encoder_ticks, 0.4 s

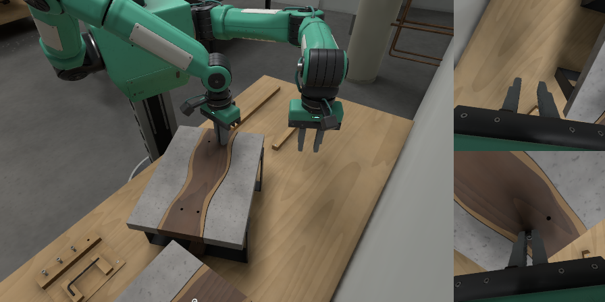R joints 134 -1 -135 97 -39 53 139, 533 32 942, 0 0 -100, -98 -21 0, 8. L joints 97 24 -86 66 -88 99 1, 730 167 992, 0 0 -100, -66 -75 -1, 26. Torso joints 535. Base. Camera 1068 -246 1471, -63 34 -69, 52 85 -5
3573,2034,510,3153,1605,2652,3630,8,3153,2325,1075,2800,1052,3177,2056,26,535,0,0,2048

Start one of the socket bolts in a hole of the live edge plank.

3573,2037,512,3156,1602,2646,3627,20,3153,2324,1075,2800,1052,3177,2056,26,535,0,0,2048
